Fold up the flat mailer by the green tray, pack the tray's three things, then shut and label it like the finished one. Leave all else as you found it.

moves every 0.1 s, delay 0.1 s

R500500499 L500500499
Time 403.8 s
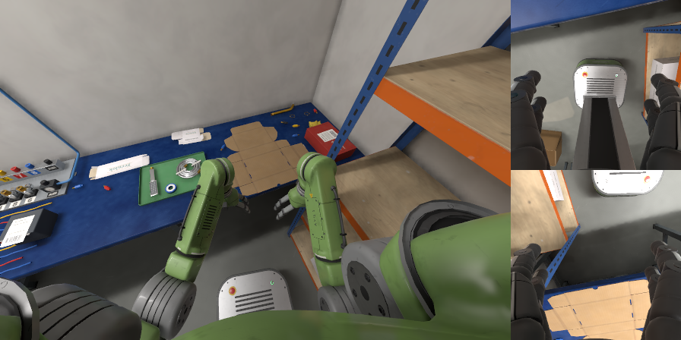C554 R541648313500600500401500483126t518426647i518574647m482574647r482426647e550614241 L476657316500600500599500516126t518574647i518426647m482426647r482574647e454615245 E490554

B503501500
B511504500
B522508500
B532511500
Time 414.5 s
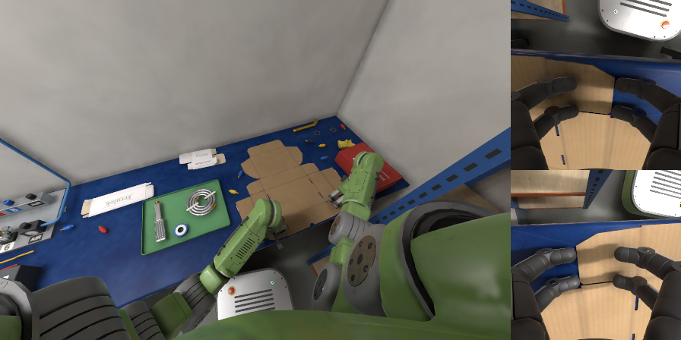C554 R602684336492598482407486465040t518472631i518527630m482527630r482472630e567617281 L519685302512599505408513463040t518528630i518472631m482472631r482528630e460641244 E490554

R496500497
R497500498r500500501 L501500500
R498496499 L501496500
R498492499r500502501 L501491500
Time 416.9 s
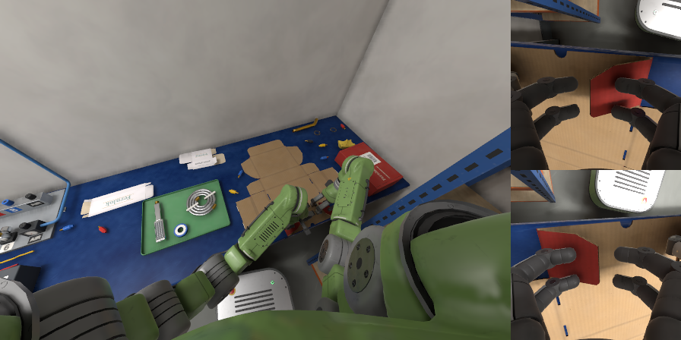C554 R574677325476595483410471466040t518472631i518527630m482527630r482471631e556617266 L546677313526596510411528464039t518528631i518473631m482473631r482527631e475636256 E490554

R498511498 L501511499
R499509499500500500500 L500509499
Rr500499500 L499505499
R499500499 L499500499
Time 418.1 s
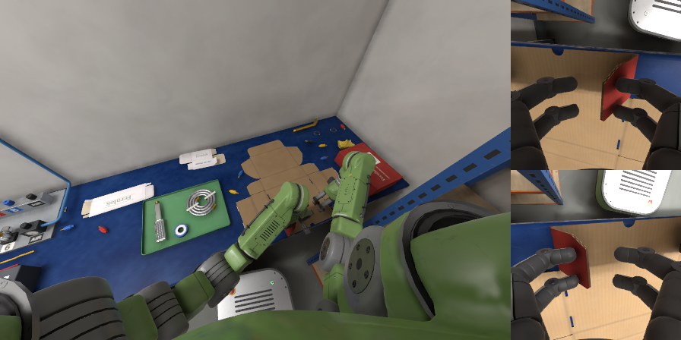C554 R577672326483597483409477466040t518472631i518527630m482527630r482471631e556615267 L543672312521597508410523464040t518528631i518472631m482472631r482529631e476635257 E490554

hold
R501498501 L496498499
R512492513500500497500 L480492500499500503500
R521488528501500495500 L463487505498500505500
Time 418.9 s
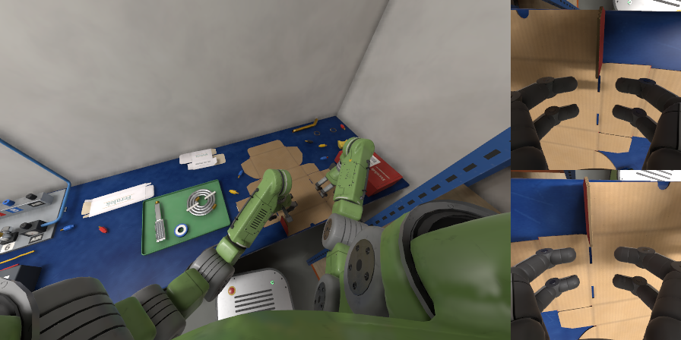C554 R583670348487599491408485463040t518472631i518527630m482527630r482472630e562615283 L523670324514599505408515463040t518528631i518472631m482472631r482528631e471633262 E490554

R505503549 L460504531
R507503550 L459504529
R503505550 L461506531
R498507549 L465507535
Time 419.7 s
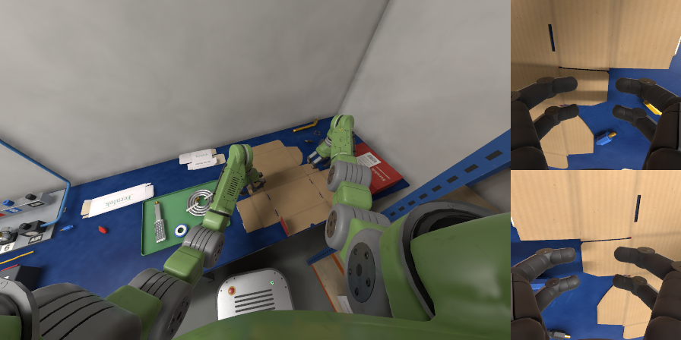C554 R583676387487599493408485463040t518472631i518527630m482527630r482472630e569603316 L497676352513599504408514463040t518528631i518472631m482472631r482528631e465629275 E490554

hold
hold
L499499498
hold
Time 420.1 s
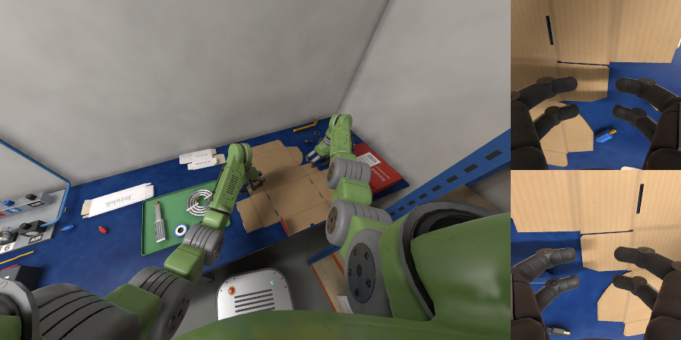C554 R582676388487599495408486463040t518472631i518527630m482527630r482472630e569602318 L497676353513599505408514463040t518528631i518472631m482472631r482528631e465629277 E490554

L499500501
R498500499 L499500501
hold
R499498498
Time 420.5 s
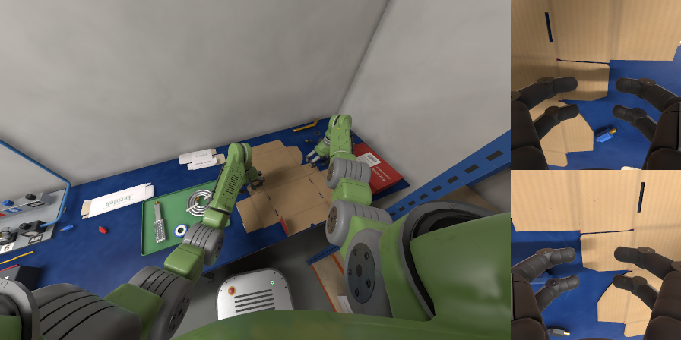C554 R582677388487599495408486463040t518472631i518527630m482527630r482472630e568602317 L496676353513599505408514463040t518528631i518472631m482472631r482528631e465628277 E490554

hold
hold
R499513498 L501513499
R498524498 L502525498
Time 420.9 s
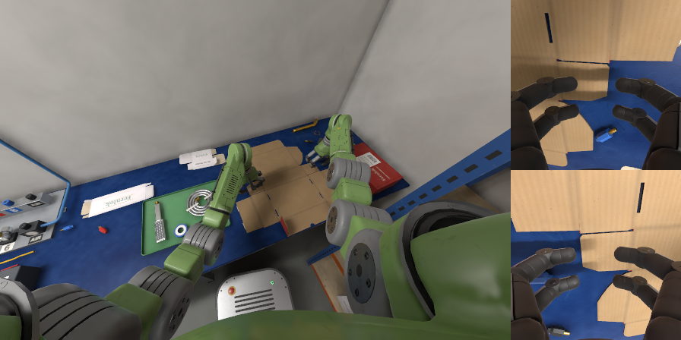C554 R582679388487599495408486463040t518472631i518527630m482527630r482472630e569602318 L497678353513599505408514463040t518528631i518472631m482472631r482528631e465629277 E490554

R498520498 L501520498
R499508498 L500509500
R499503498 L500504499
R498503497 L500503498
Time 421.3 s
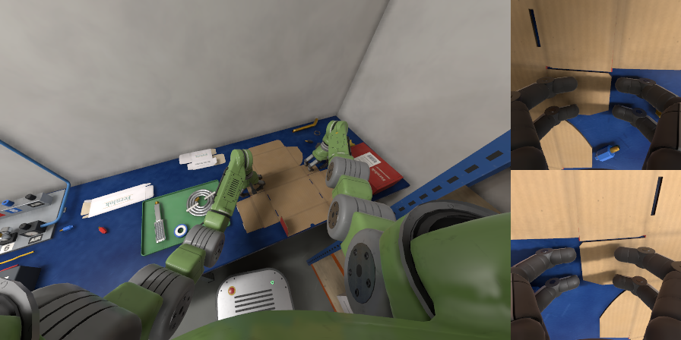C554 R582685388487599494408486463040t518472631i518527630m482527630r482472630e569603319 L497685353513599505408514463040t518528631i518472631m482472631r482528631e465630276 E490554

R497501497 L501502499
R495501496 L503501501
R494500496 L504500501
R494500496 L504500501
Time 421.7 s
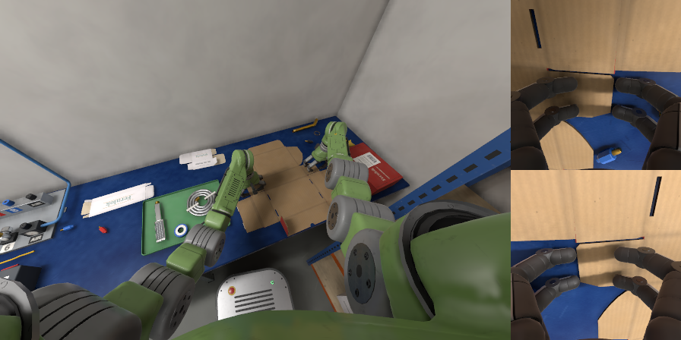C554 R581685388487599495408486463040t518472630i518527630m482527630r482472630e568604318 L498685354513599505408514463039t518528631i518472631m482472631r482528631e466630278 E490554

hold
R497499497 L501499500
R497496497 L501496500r500499500
R497492497t500502500r500501500 L501491500t500498500
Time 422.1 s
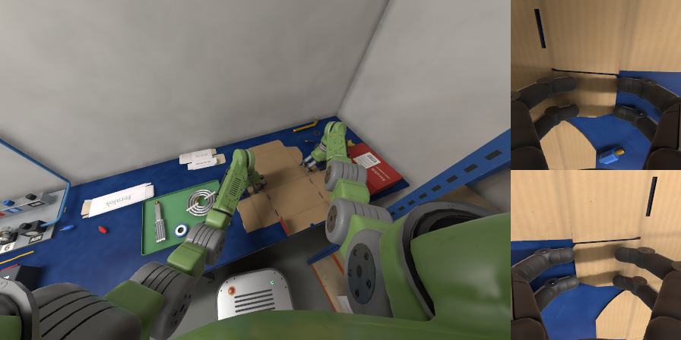C554 R580685387487599495408486463041t518470631i518527630m482527630r482471631e567605317 L499685354513599505408514463041t518530631i518472631m482472631r482529631e466629278 E490554

R496486497 L502486500
R495483497t500503499 L504483500t500497499r500498499
R492481495t500504499r500502500 L506481501500500500500
R489481494 L508479502t500496498r500497499
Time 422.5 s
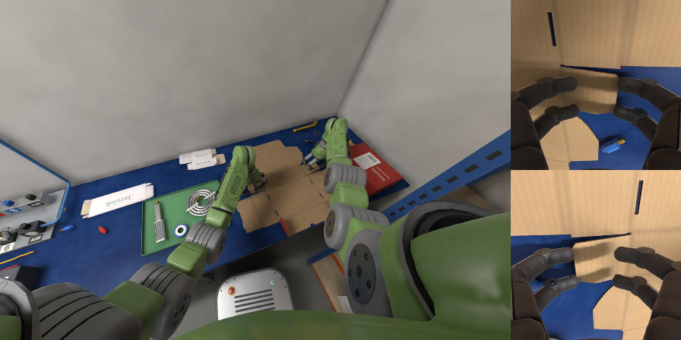C554 R579679387487599495408486463042t518470631i518527630m482527630r482471631e567605316 L500680354513599505408514463042t518530632i518472631m482472631r482529631e466628278 E490554

R487482493t500501500i500498500m500498500r500503499e493498495 L512479504e504494505
R484484492t500502499i500494498m500494498r500507497e492499494 L514482505t500495498e508490512
R482486491 L516484506
R480489491i500496499m500496499r500506498 L518487507t500495499r500497500
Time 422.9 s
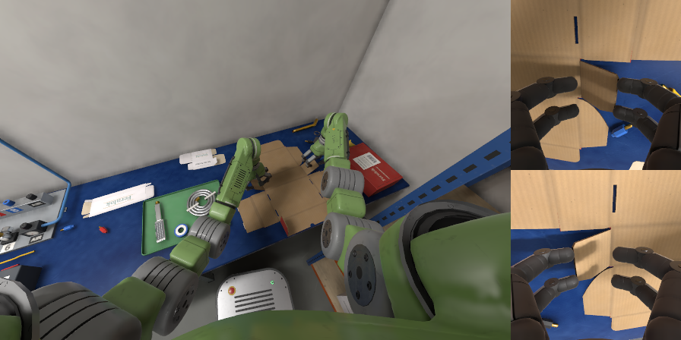C554 R574671385488599496408487463037t518471630i518523629m482523629r482472629e564606313 L506671357512599505408513463040t518528630i518472631m482472631r482528630e470624283 E490554

R479492491t500503500i500496500m500496500r500507500 L519491507
R478495490t500503500i500500501m500500501r500504500 L520494507r500498501
R478498490i500502500m500502500r500502500 L520497507t500498501r500500502
R478500490i500504501m500504501r500499501 L520499507t500500502
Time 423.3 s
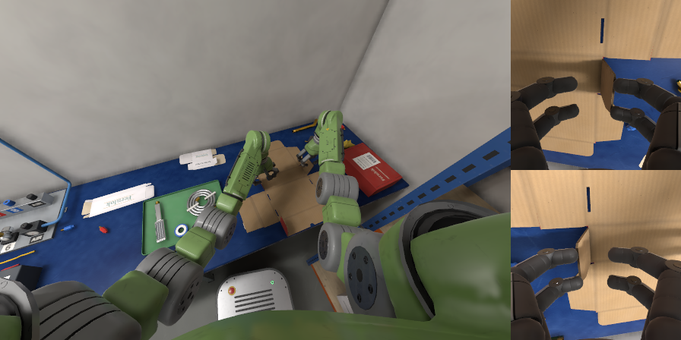C554 R565667382488599496408487463031t518475628i518522629m482522629r482477628e559608309 L514667361512599505408513463036t518525629i518472631m482472631r482525628e475619288 E490554

R477502490t500499502r500497502 L521502507r500502503
R478506490t500498502i500503501m500503501 L520506507501500499500t500502502r500503503
R482514491501500504500 L516515505504500497500t500503502r500504503
R487522493503500508500i500502500m500502500r500496501 L511523503507500496500t500504502r500505503
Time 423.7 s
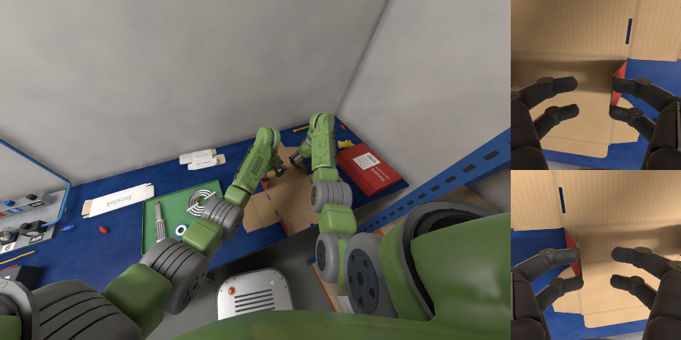C554 R557669378486599496408485463035t518475629i518525630m482525630r482478628e556613304 L523669364513599507408515463036t518525630i518472631m482472631r482525630e480615291 E490554

R491525494503500509500t500498501i500502500m500502500r500495502 L507526501508500496500t500504502
R494520496503500508500i500502500m500502500r500496501 L505519502508500496500r500501499
R496517496502500505500t500498501i500502501m500502501r500498501 L502517499506500497500t500502500
R498514498502500503500 L499515498
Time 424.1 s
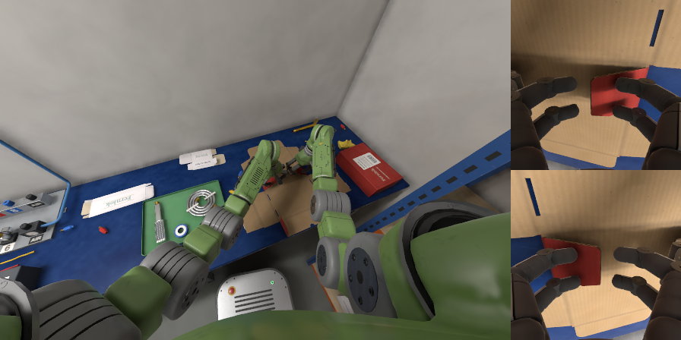C554 R554679376475597500411477462039t518473630i518527630m482527630r482472630e556619300 L525679365518597517409523465040t518528631i518472631m482472631r482528631e478622285 E490554

R500511499 L498513498
R500508499 L499508499501500500500
R500504499 L500504499
R499500499 L500500499
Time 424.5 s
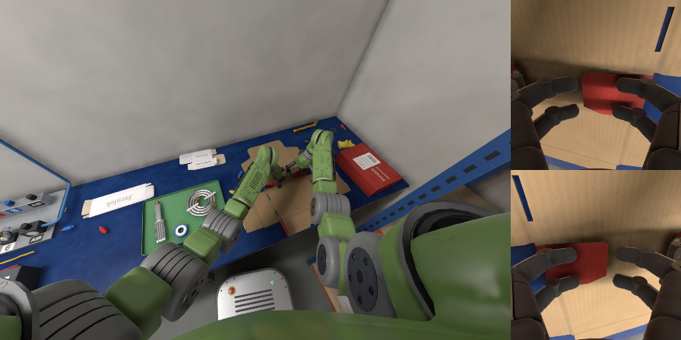C554 R554683377474597501411476462039t518473630i518528631m482528631r482472631e557620300 L525683365518597518409523466040t518529631i518472631m482472631r482528631e478623285 E490554

R498492498499500499500 L501492499499500500500
R498483499498500497500 L500483499497500501500t500499500
R504477502498500495500t500499500 L495476498496500502500t500499500
R509476503498500495500 L489476496496500502500
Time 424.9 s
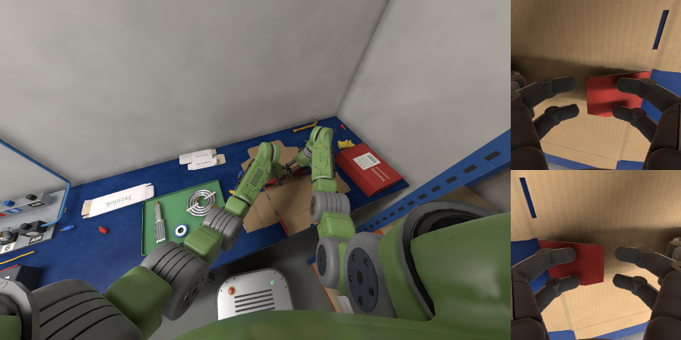C554 R554678377477597499410478462041t518471631i518528631m482528631r482472631e556619300 L525678364517597515409521465040t518529631i518472631m482472631r482528631e478621286 E490554

R507483502 L491484496497500501500
Rt500501500 L495494497
hold
hold
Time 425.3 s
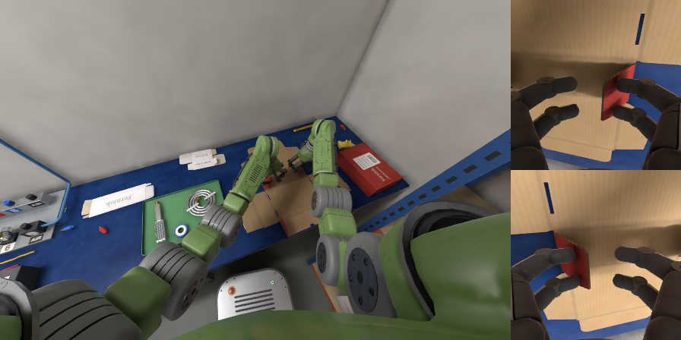C554 R557673378480598498409481463041t518471631i518528631m482528631r482472631e557615303 L522673363516598512409519464040t518528631i518472631m482472631r482528631e478620287 E490554

hold
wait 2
R499498498 L500498498
hold
hold
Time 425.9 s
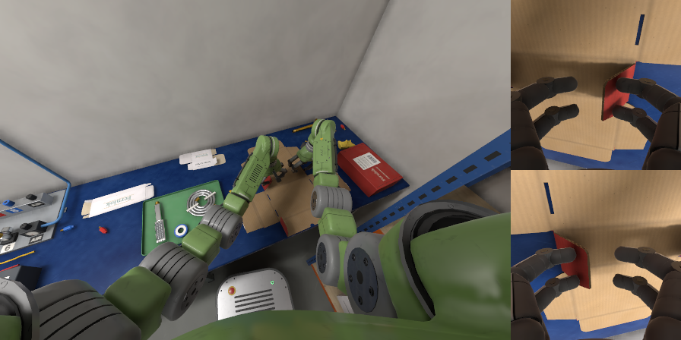C554 R556673377480598498409481462040t518472631i518528631m482528631r482472631e557615302 L523672363516598512409519464040t518528631i518472631m482472631r482528631e478620287 E490554

hold
R499499499 L498499500
R497499501 L496499501 B499499499
R494499502 L494500501 B497497499
R492499503 L492500502500499500500 B495495498
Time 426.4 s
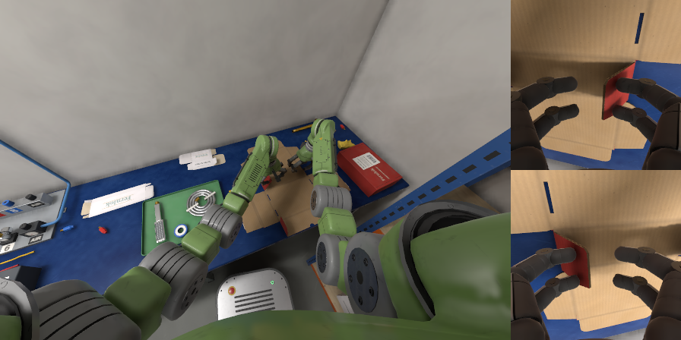C554 R556673378480598497409481462040t518472631i518528631m482528631r482472631e557615303 L522672364516598512409519464040t518528631i518472631m482472631r482528631e478619287 E491554

R490499504500499500500 L491499503 B494493497
R488499505 L489498504 B493492497
R486499506 L487499506 B492491497
R484499507500499500500 L485499507500499500500 B491491496
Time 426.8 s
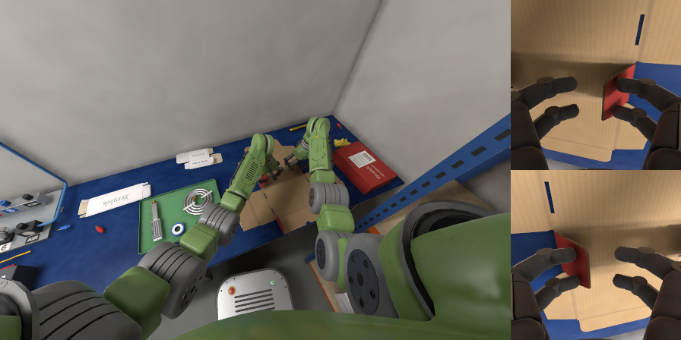C554 R550673381480598497410480462040t518472631i518528631m482528631r482472631e554614306 L517673366516598512409519463040t518528631i518472631m482472631r482528631e475619288 E490554

R483498509 L483499507 B490490495
R482499508 L482499507500499500500 B489489495
R482499508501499500500 L483499507 B489489496
R483499508 L483499508500499500500 B489489496
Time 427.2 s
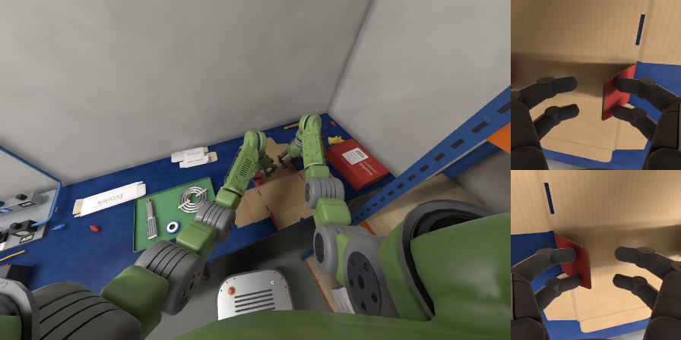C554 R544673385480598497410481461040t518472631i518528631m482528631r482472631e552612309 L511673369516598512409519462040t518528631i518472631m482472631r482528631e473619290 E491554

R482499508 L482499508 B489489495
R482499508500499500500 L482499507501499500500 B490489495
R484498507 L484500506501499500500 B491490496
R486498507 L486500506500499500500 B491491496
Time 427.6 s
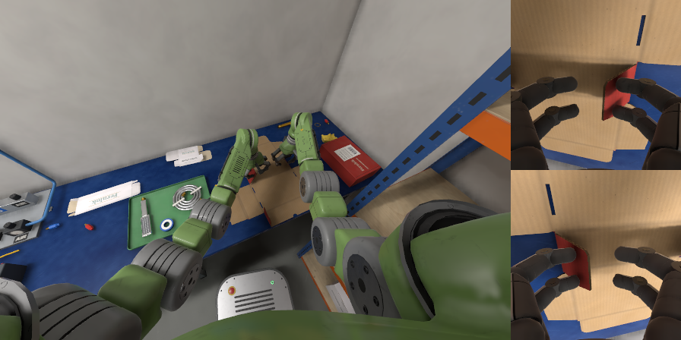C554 R536673389480598497411481459040t518472631i518528631m482528631r482472631e548609314 L502673374515598513410519461040t518528631i518472631m482472631r482528631e469618292 E490554

R487499505 L487499505500499500500 B492492496
R489499504501499500500 L489499503t500499499 B494493497
R491499503 L491499502 B495495498
R493499502 L493499502 B496496499
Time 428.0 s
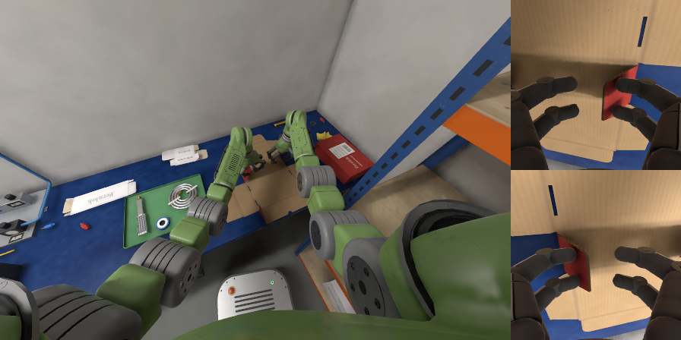C554 R531673392480598497411481458040t518472631i518528631m482528631r482472631e546607317 L498673376515598513410519460039t518528630i518472631m482472631r482528631e467617294 E490554

R495498501
L498499499
hold
Lt500500501
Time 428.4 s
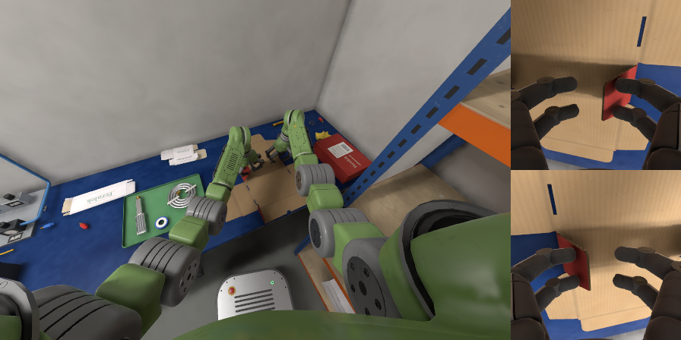C554 R530673392480598497411481458040t518472631i518528631m482528631r482472631e546606317 L497673376515598513410519460039t518528630i518472631m482472631r482528631e467617294 E490554

hold
hold
R504498499500500498500 L484501484496500503500
R508497500500500495500 L471503469492499506500
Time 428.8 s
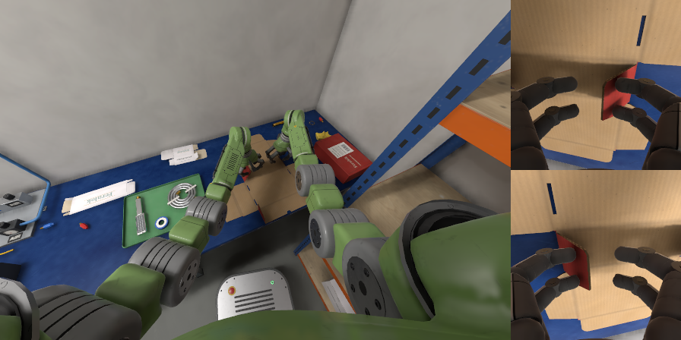C554 R531673392481598497411481458040t518472631i518528631m482528631r482472631e546606317 L496673375515598512410518460039t518528631i518472631m482472631r482528631e467617294 E491554

R509496500500500494500 L486505460492499508500
R508495500500500494500 L510507458493499509500
R510496500499500494500 L531510466495500508500
R511497501499500494500 L543511478497500505500
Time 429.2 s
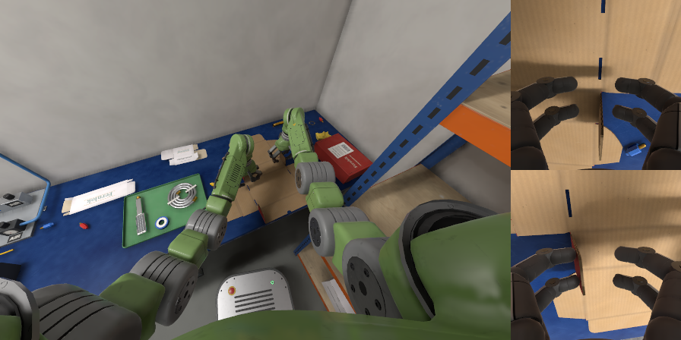C554 R536671394490599496410490458040t518472631i518528631m482528631r482472631e546604319 L497676358502600501409502458039t518528631i518472631m482472631r482528631e470623285 E491554

R510498501500500494500 L549512488
R509497501500500494500 L546512494
R509496500500500494500 L528513497
R508496500500500494500 L509514498
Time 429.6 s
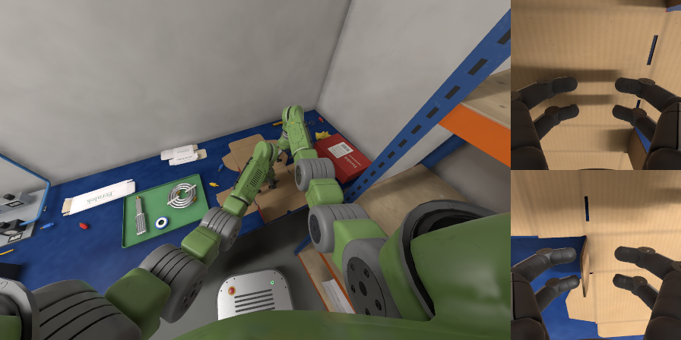C554 R540671394498600496409496458040t518472631i518528631m482528631r482472631e545602319 L513681355499600499409499458039t518528631i518472631m482472631r482528631e477621286 E490554

R504497499 L500515499
L498514499
L499509499
hold
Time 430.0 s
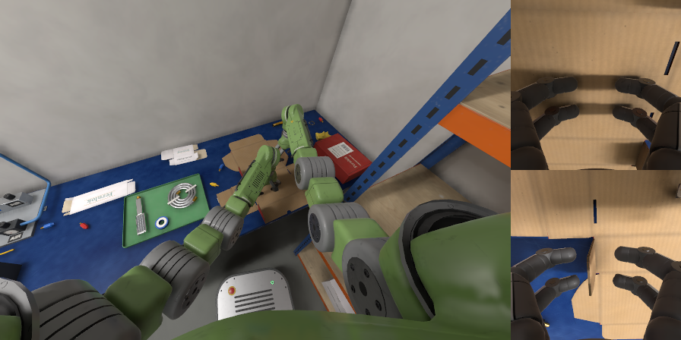C554 R542670395502600496409500458040t518472631i518528631m482528631r482472631e545601321 L515686356500600500409500458039t518528630i518473630m482473630r482528630e479620287 E491554

Li500499501m500499501
hold
Lt500500501r500499502
Li500498502m500498502
R500500500
R501501500 Lm500497502
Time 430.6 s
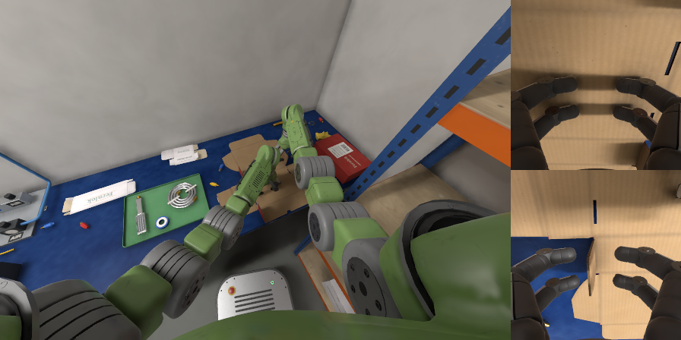C554 R542670395502600496409500458040t518472631i518528631m482528631r482472631e545601321 L515686356500600500409500458039t518528630i518473630m482473630r482529630e479620288 E490554

Li500497502
hold
hold
Rt500484510i500493504m500493504r500507504 Lt500500502r500499503
Rt500485510 Lm500496503
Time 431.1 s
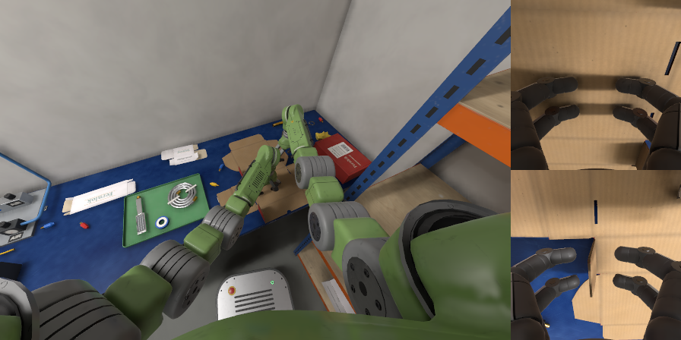C554 R542670395502600496409500458040t518472631i518528631m482528631r482472631e545601321 L515686356500600500409500458039t518528630i518473630m482473630r482529630e479620288 E490554

Rt500485509i500493503m500493503r500507503 Li500496503
Rt500484506i500493503m500493503r500507503 L498508498r500499503
Rt500483505i500493503m500493503r500507503 Lt500501501
Rt500485503i500492503m500492503r500508503 Lm500496502
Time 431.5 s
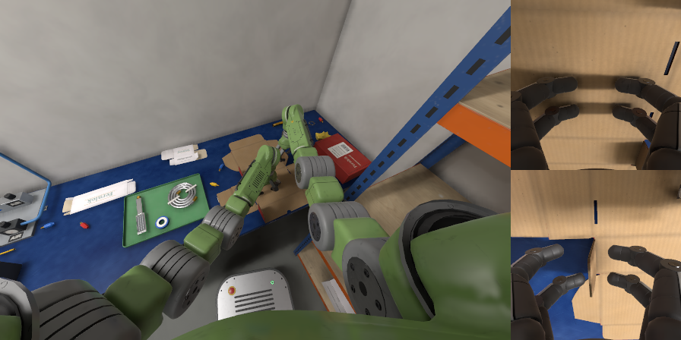C554 R542670395502600496409500458054t519449644i518520636m482520636r482480636e545601321 L515686356500600500409500458039t518527631i518472631m482473631r482528630e479620288 E490554

Rt500490501i500493502m500492502r500508502
Rt500494501i500497503m500491501r500508502 Li500496502
Rt500493501i500501504m500490500r500509500
Rt500494500i500503504m500489498r500511498 Lm500495502
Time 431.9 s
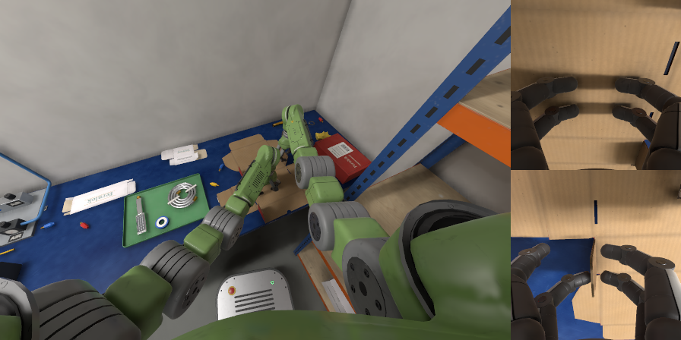C554 R542670395502600496409500458061t519437647i518513639m482512639r482488639e545601321 L515686356500600500409500458039t518527631i518473631m482473631r482528631e479620287 E490554

Rt500495500i500504504m500488497r500512497 Lt500502501
Rt500496500i500505504m500487495r500512496
Ri500505504
R501499496 Li500495502
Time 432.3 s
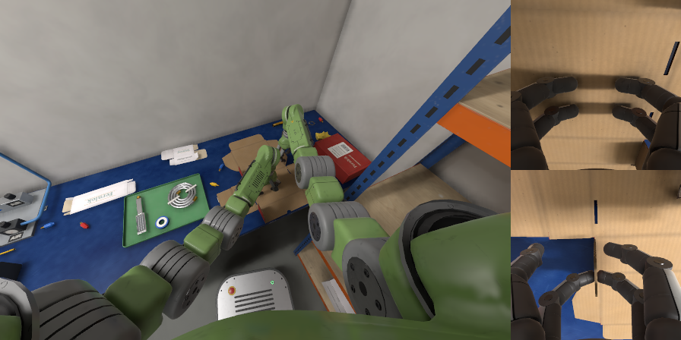C554 R542670395502600496409500458074t519429647i518519645m482506640r482492640e545601322 L515686356500600501409500457039t518528631i518472631m482472631r482528631e479620288 E490554

R503498493r500512494
R505498489
R507499486 Lt500502501r500500502
R508500482
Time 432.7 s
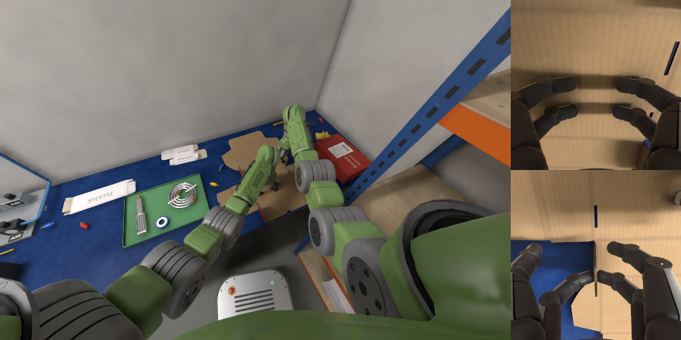C554 R544669392502600496409500458078t519428647i518521647m482506640r482492640e546605317 L515686356500600500409501457040t518528631i518472631m482471631r482527631e479621287 E490554

R509500480
R509502479 Lm500498502r500502502
R509504478 Li500497502r500503502
R508508478499499501500 Lm500499502
